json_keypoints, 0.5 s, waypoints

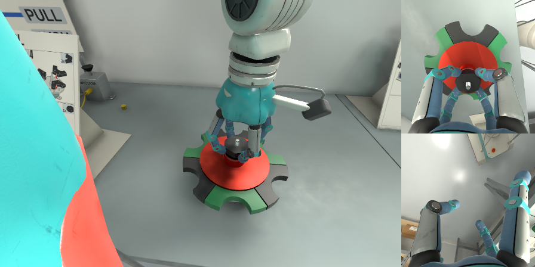R 281 -391 144, 1 -1 -100, 94 33 1, 46, tips 0 -29 123, 93 0 111, 0 29 123, -96 0 109. L 322 192 113, 0 0 -100, -44 -90 0, 38, tips 0 26 123, 26 0 122, 0 -26 123, -26 0 123. Base. Head 50 42. Camera 130 64 339, 48 57 -66, 76 -64 0
{"right": {"points": [280.2, -390.6, 263.8, 250.1, -402.1, 143.6, 312.0, -380.4, 144.0], "thumb": [0.0, -29.5, 122.9], "index": [93.1, 0.0, 111.3], "middle": [0.0, 29.5, 122.7], "ring": [-95.9, 0.0, 108.8]}, "left": {"points": [322.4, 192.0, 233.3, 309.6, 166.2, 113.2, 335.2, 218.4, 113.4], "thumb": [0.0, 25.8, 122.7], "index": [25.6, 0.0, 122.3], "middle": [0.0, -25.8, 123.0], "ring": [-26.1, 0.0, 122.7]}, "base": [0.0, 0.0, 0.000], "head": [0.870, 0.727]}

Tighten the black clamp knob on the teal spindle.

{"right": {"points": [280.3, -390.4, 263.6, 250.4, -401.7, 143.5, 312.0, -380.2, 143.8], "index": [96.0, 0.0, 108.5], "ring": [-96.2, 0.0, 108.5]}, "left": {"points": [322.6, 192.1, 234.2, 301.5, 192.0, 114.1, 344.5, 193.1, 114.2], "thumb": [0.0, 18.2, 119.7], "index": [15.5, 0.0, 118.8], "middle": [0.0, -13.7, 118.5], "ring": [-14.5, 0.0, 118.7]}}
